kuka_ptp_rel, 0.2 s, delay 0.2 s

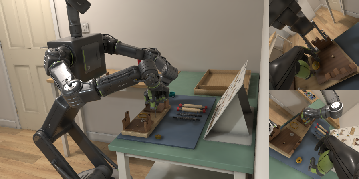R joints 68 40 -53 74 100 -89 -61, 531 -202 158, -1 0 -100, -1 100 0, 13, tips 17 27 107, 17 66 108, 6 43 74, -10 40 66, -22 39 59. L joints 73 11 -83 67 105 -107 -120, 419 40 57, 0 0 -100, 100 1 0, 8, tips -1 -31 124, 31 -63 125, 7 -44 70, -10 -42 62, -21 -41 56. Torso joints 406. Base. Camera 927 -1214 608, -41 85 -31, 91 41 -9

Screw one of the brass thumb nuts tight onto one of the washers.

L: GRIP(15.1)
L: SET_thumb({thumb_x 2.2, thumb_y -4.2, thumb_z -0.8})
L: SET_index({index_x -1.9, index_y 3.8, index_z -0.5})
